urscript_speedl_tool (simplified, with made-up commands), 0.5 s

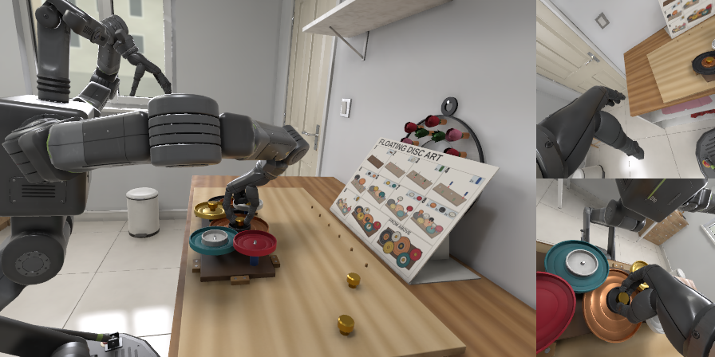R -48 300 668, 0 100 -1, -96 0 27, 18, tips 15 30 124, 24 63 125, 6 64 125, -10 40 61, -21 40 55. L -413 24 1061, 0 100 0, -89 0 -46, 96, tips 15 12 123, 21 -106 124, 4 -106 125, -13 -107 122, -28 -104 102. Base. Camera 372, 2 27 96, 100 -7 0

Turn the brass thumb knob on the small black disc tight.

right: speedl(in_tool([0.003, 0.001, 0.001, 0.00, 0.02, 1.93]), a=5)
right: rq_move(246)
right: set_thumb([0.000, 0.002, 0.000])
right: set_index([0.000, 0.000, 0.000])
right: set_middle([0.000, 0.000, 0.000])
right: set_ring([0.000, 0.001, -0.005])
right: set_little([-0.001, 0.002, -0.005])
left: speedl(in_tool([0.001, 0.002, -0.001, 0.00, 0.00, 0.00]), a=5)
left: rq_move(0)
left: set_thumb([0.000, 0.000, 0.000])
left: set_index([0.000, 0.000, 0.000])
left: set_middle([0.000, 0.000, 0.000])
left: set_ring([0.000, 0.000, 0.000])
left: set_little([0.000, 0.000, 0.000])
set_base([0.000, 0.000, 0.000])
